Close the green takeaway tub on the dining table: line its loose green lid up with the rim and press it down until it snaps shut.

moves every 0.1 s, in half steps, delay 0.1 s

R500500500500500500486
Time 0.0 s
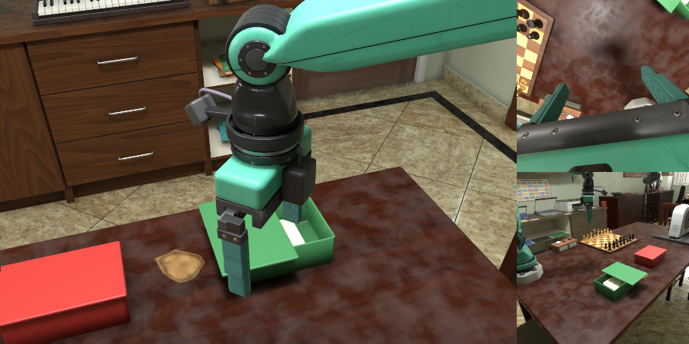C535 R499597353500600500547500588110

R494512510500506500500
R485528528500518500467
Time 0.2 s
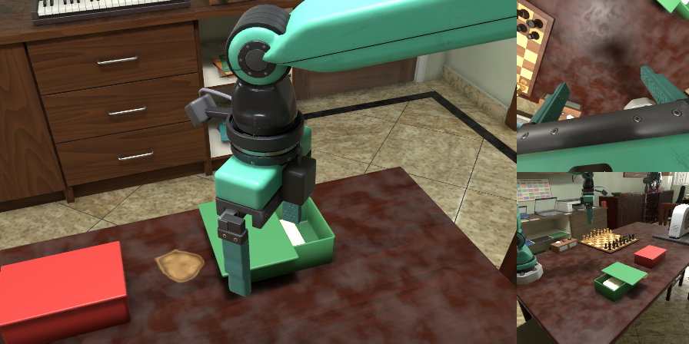C535 R499597353500600500548500588096

R473550547500530500500
R463566561500540500480
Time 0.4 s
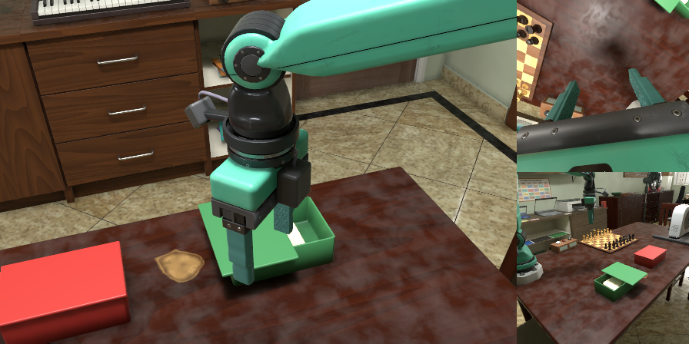C535 R497601357500600500554500584076

R460576570500546500500
R458578574500548500479
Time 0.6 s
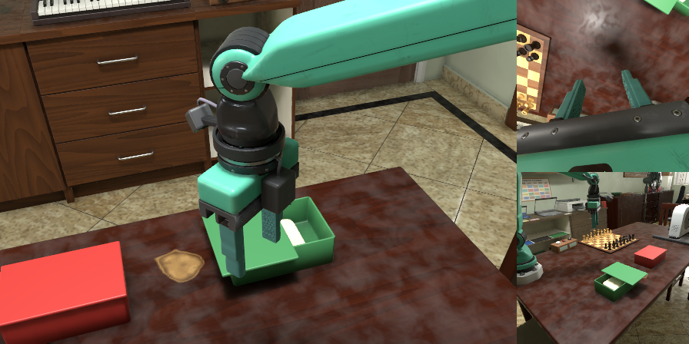C535 R494607363500600500565500576056

R458578574500548500500
R456578573500548500480
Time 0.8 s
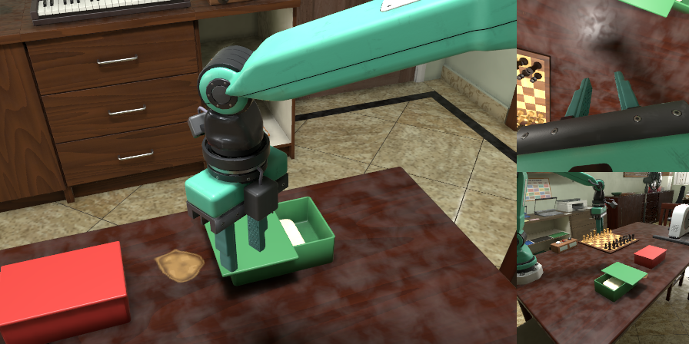C535 R490614369500600500575500566035

R456582575500548500500
R455584577501548503484
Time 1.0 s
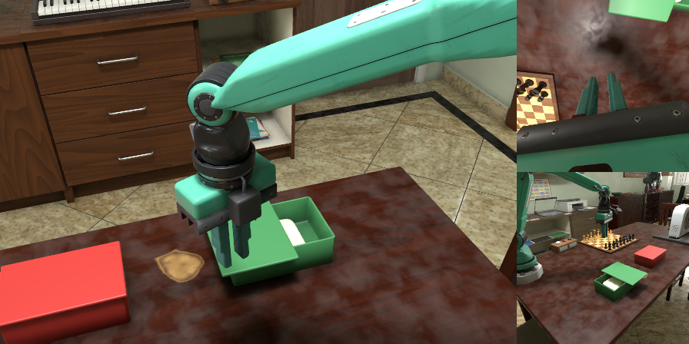C535 R486621375501600500584500555016

R455590577501544503500
R455594577500540500500
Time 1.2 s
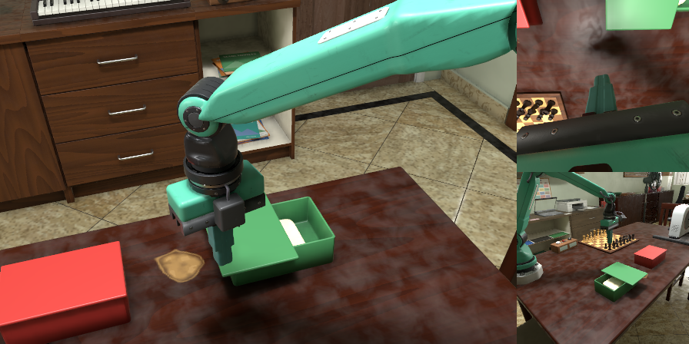C535 R482628382500600500590500543000

R460590568500530500500
R468576554500518500500
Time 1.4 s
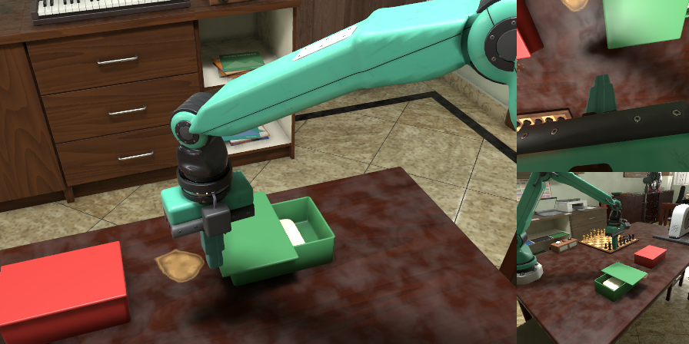C535 R479636388501600500594499533000

R482552534
R491526518
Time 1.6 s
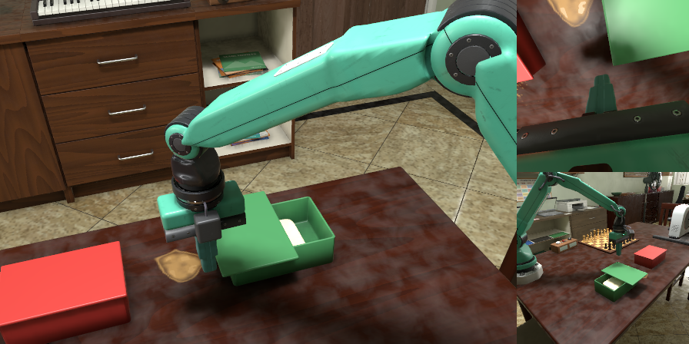C535 R477642392501600500595499530000

hold
hold
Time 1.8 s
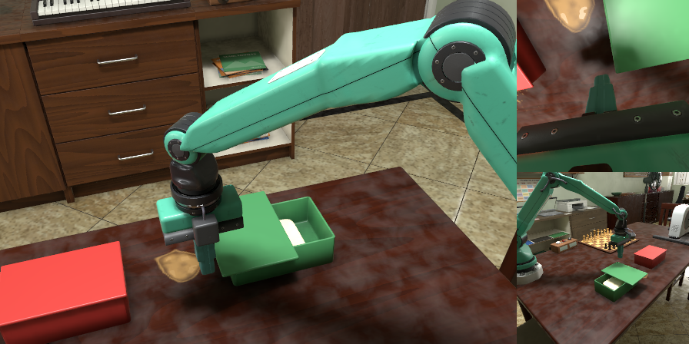C535 R476643393501600500595500530000

R500500500
hold
R501504498
R501522498
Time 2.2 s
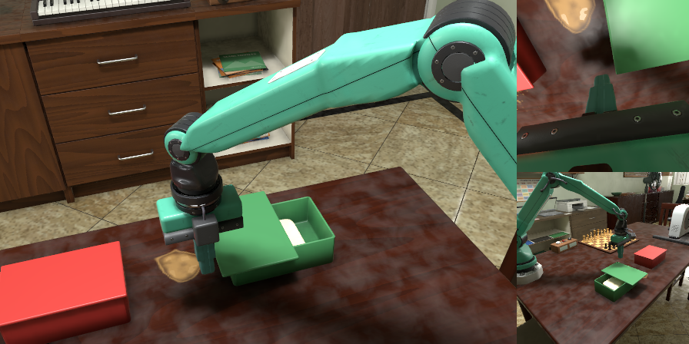C535 R476643393500600500595500530000

R503538499
R512536503
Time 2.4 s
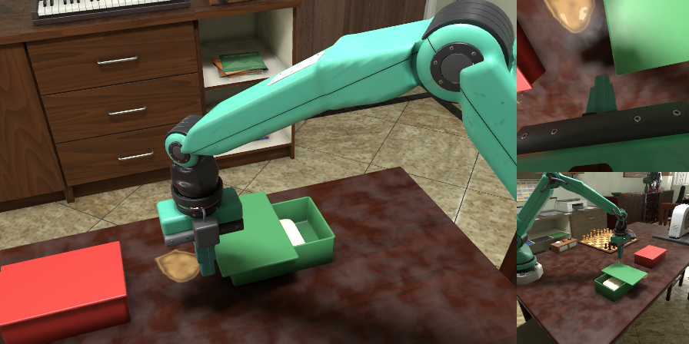C535 R476646392500600500595500530000

R528522505500502500500
R546506507
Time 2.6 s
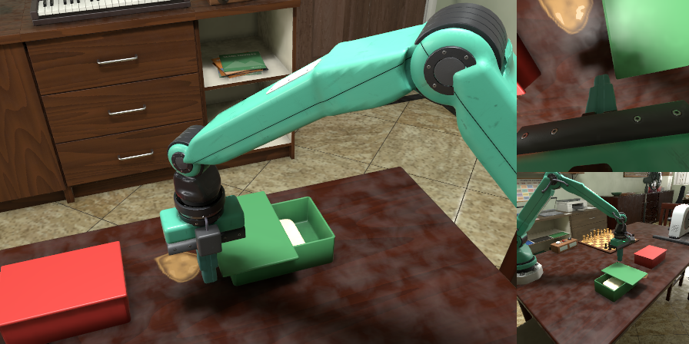C535 R478648393500600500595500530000

R558500510
R565500515
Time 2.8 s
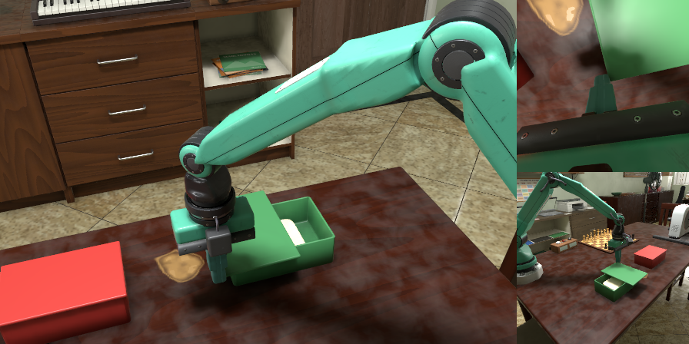C535 R483648394500600500596500529000

R568500518
R568498524
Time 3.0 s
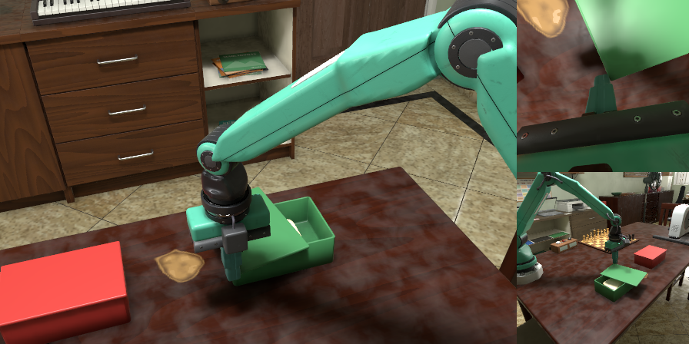C535 R488648395500600500596500529000

R566498528
R562498535
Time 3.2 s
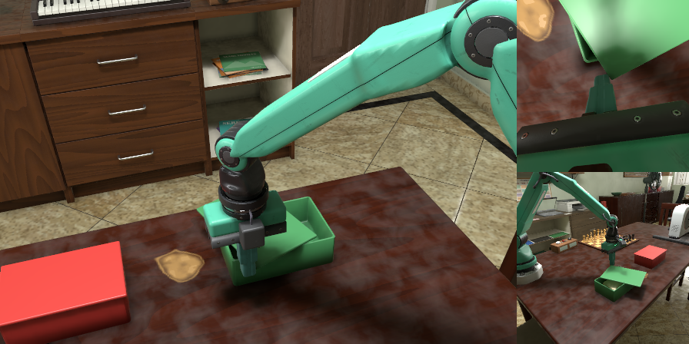C535 R494648397500600500596500529000

R556496537
R547498538
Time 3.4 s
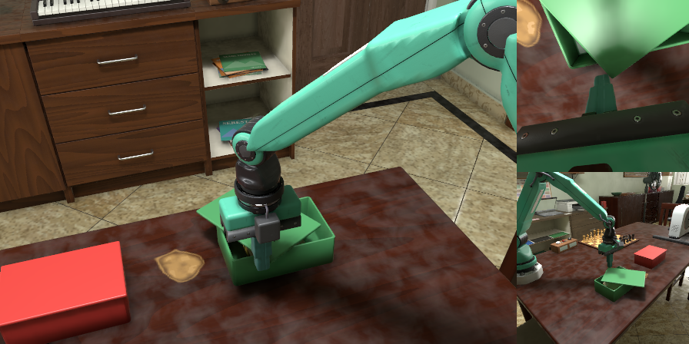C535 R499648401500600500596500529000

R538498534
R524500522
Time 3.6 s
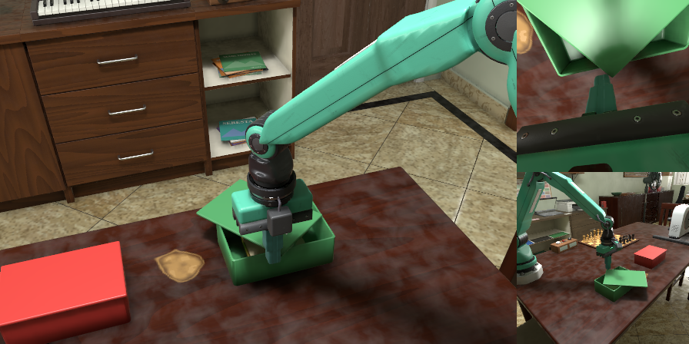C535 R503648404500600500596500529000

hold
R503500503
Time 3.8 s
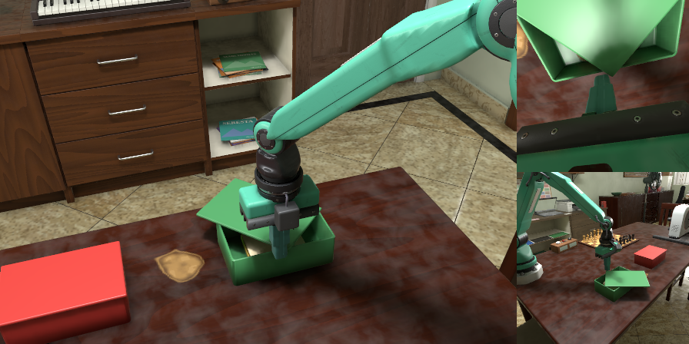C535 R504648405500600500596500529000

hold
hold
hold
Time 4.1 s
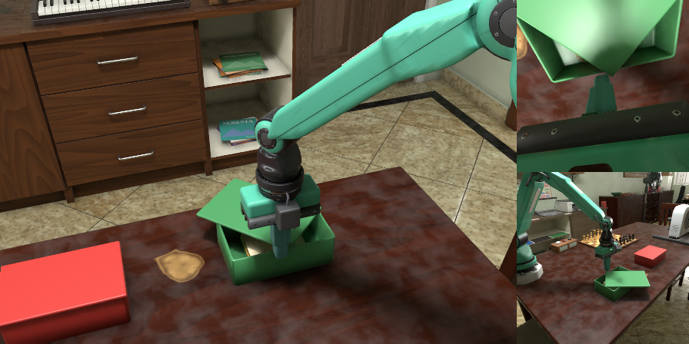C535 R504648405500600500596500529000

R498496499
R497482497
R495466496500500500510
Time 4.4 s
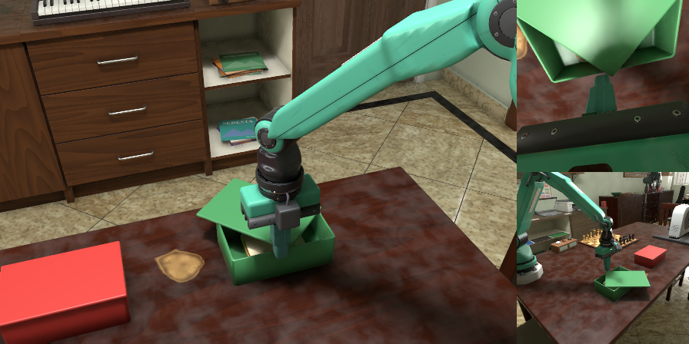C535 R504647405500600500596500529000

R495460507500500500509
R496466526500500500522
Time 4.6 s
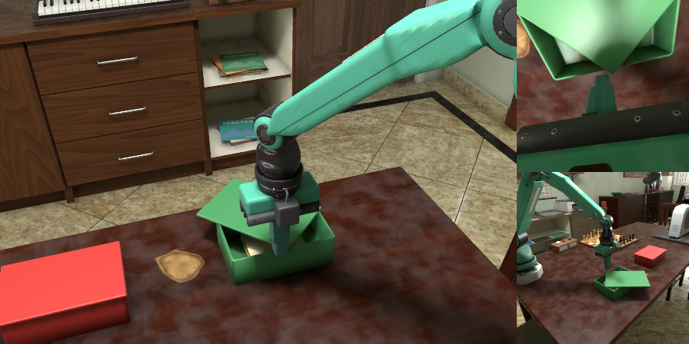C535 R504644405500600500596500529010

R498478559
R502490589500500500536
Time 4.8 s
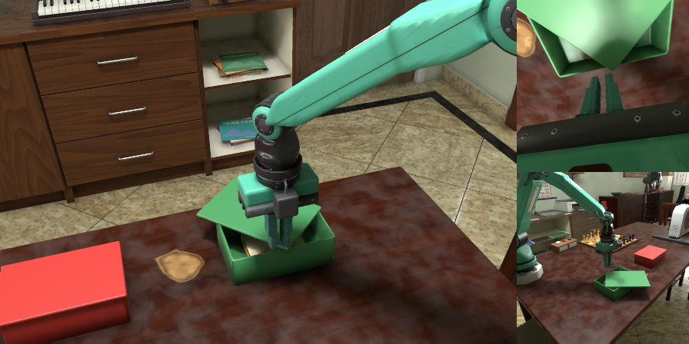C535 R503641407500600500596500529024

R504496611
R504498622500500500524
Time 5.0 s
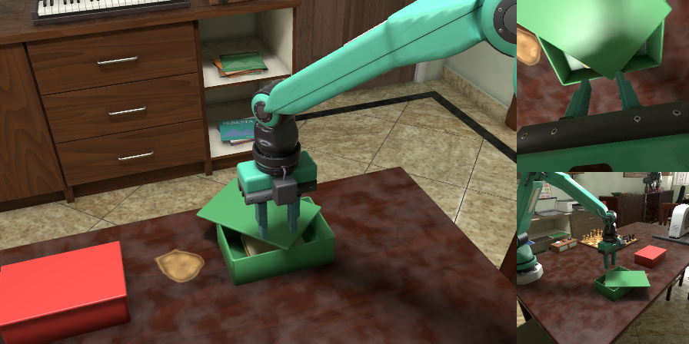C535 R504641415500600500596500529050

R502500626
R504500628500500500524
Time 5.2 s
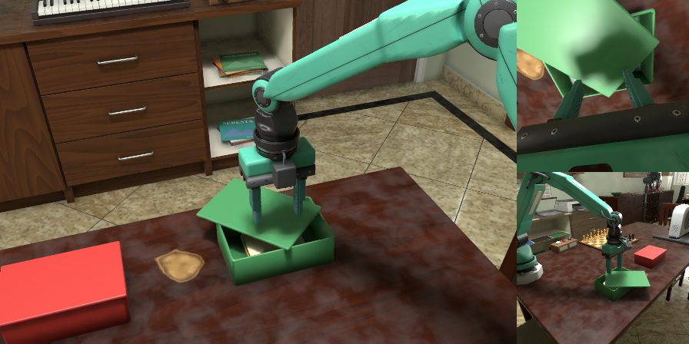C535 R504640426500600500596500529073

R504500628
R504500628502500501516
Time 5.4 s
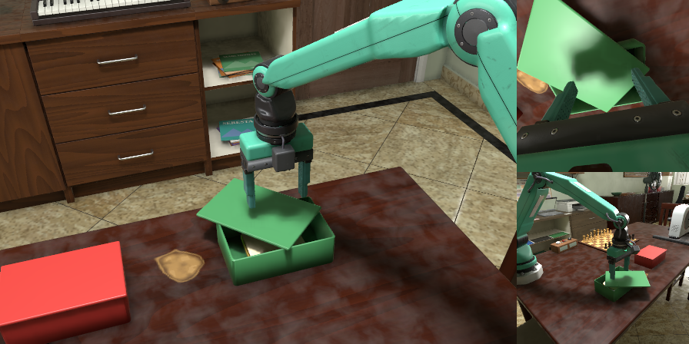C535 R504640437501600499596500529095

R502504626
R501508618
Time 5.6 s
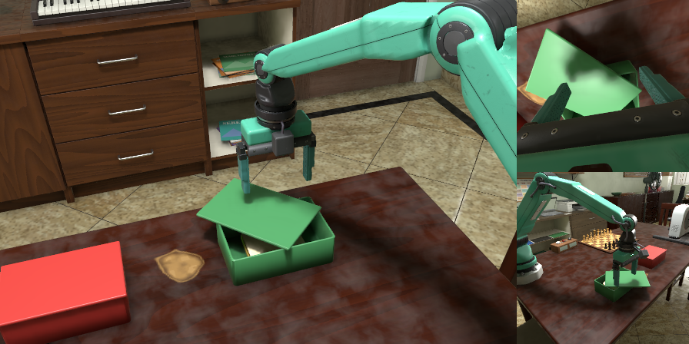C535 R504640448500600500596500529109

R501512597
R502514572
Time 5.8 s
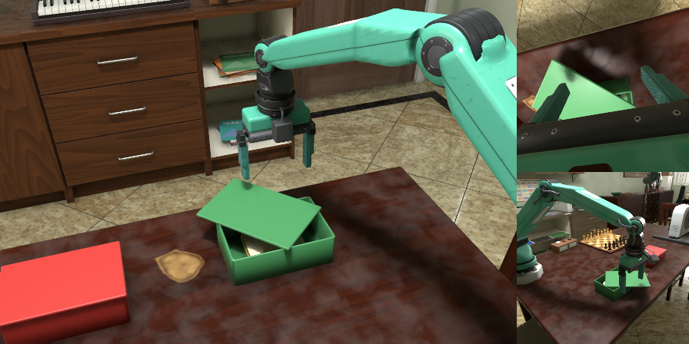C535 R504641458500600500596500529109

R501512541
hold
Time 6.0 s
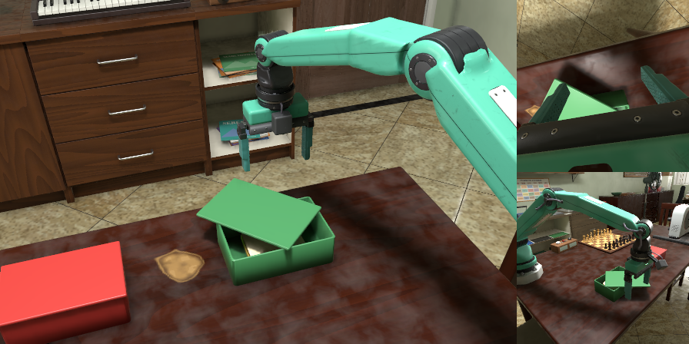C535 R504642464500600500596500529109

hold
hold
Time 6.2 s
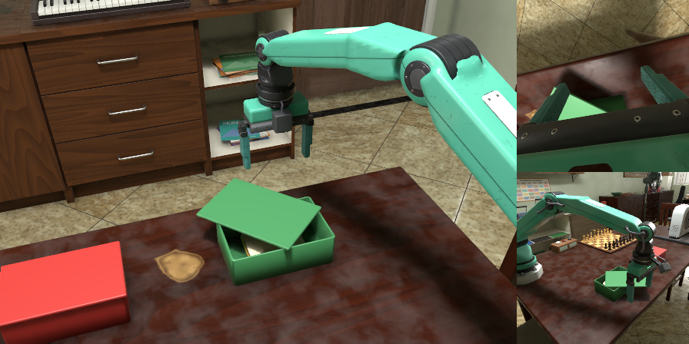C535 R504643465500600500596500529109

hold
hold
R494518500
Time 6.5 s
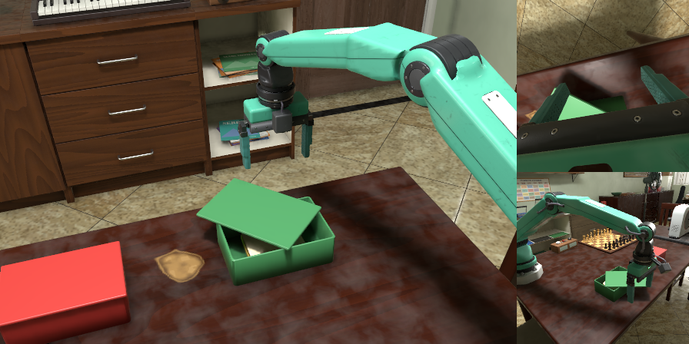C535 R504643465500600500596500529109

R487536499
R483544493
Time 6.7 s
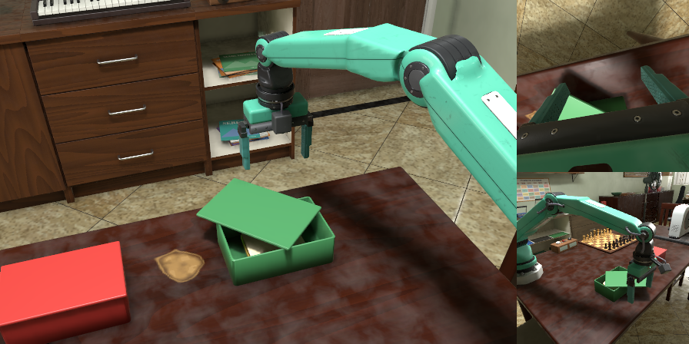C535 R504645465500600500596500529109

R481534484
R476520469
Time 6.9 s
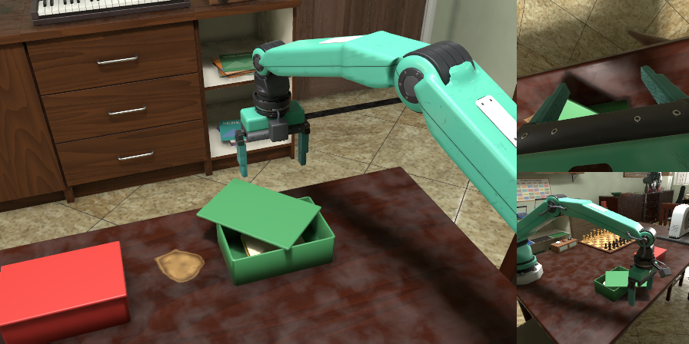C535 R502649464500600500596500529109

R469510458
R466502450500500500500
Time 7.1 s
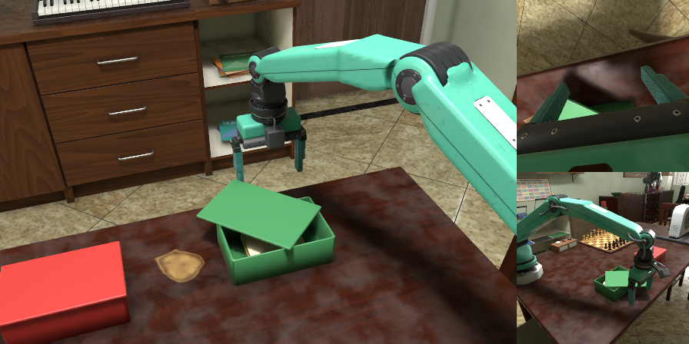C535 R500650461500600500596500529109

R464500445
R464498443
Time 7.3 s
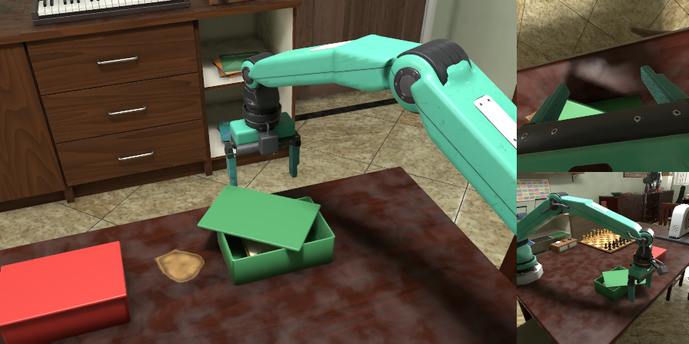C535 R497650456500600500596500529109

R465500441
R469496441
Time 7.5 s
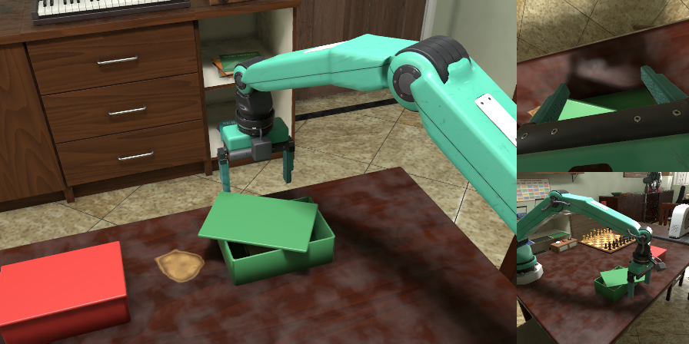C535 R494650451500600500596500529109

R472494440
R477490437
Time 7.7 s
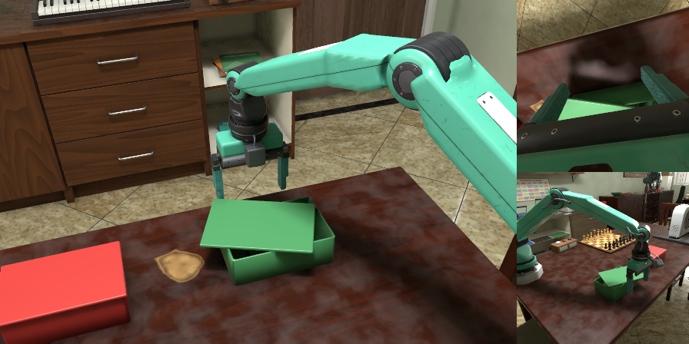C535 R491649446500600500596500529109

R482490437
R485492434
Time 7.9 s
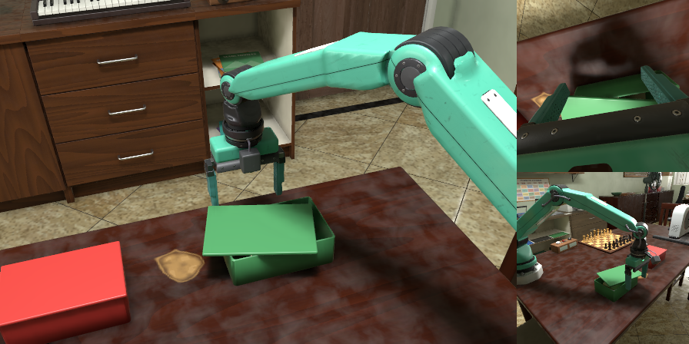C535 R489649441500600500596500529109

R489496435
R493498441
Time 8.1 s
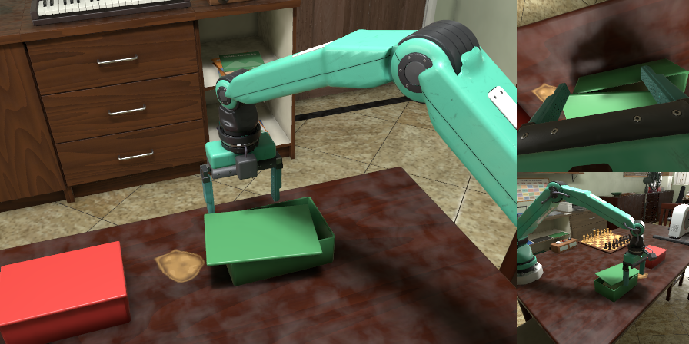C535 R488648435500600500596500529109

R499500452
R501500470
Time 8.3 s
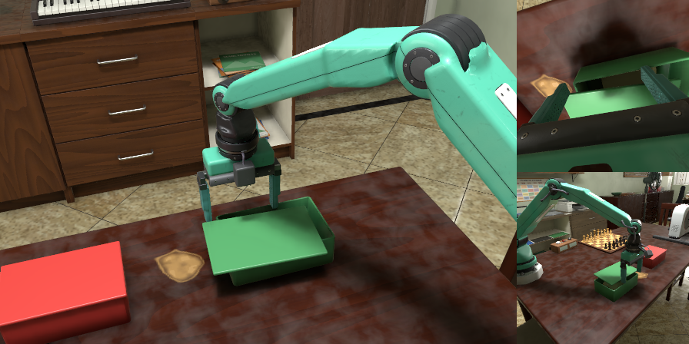C535 R488648430500600500596500529109

R501500486
hold
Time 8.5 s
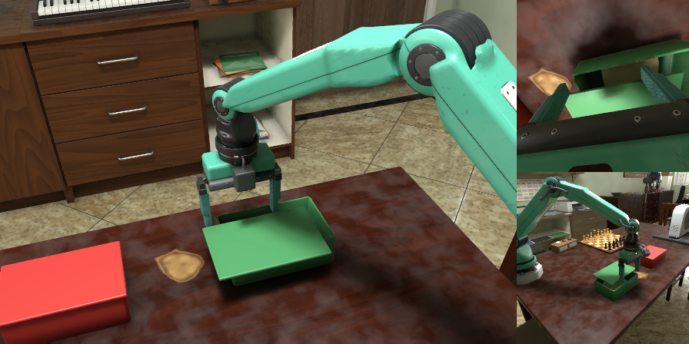C535 R488648429500600500596500529109

hold
hold
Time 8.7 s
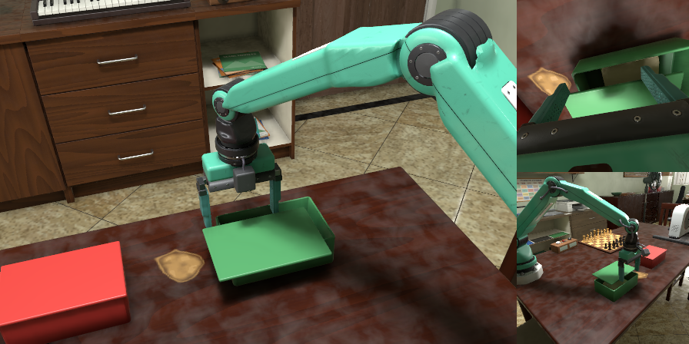C535 R488648429500600500596500529109

R499482504
R498466506
R495458496500508500500
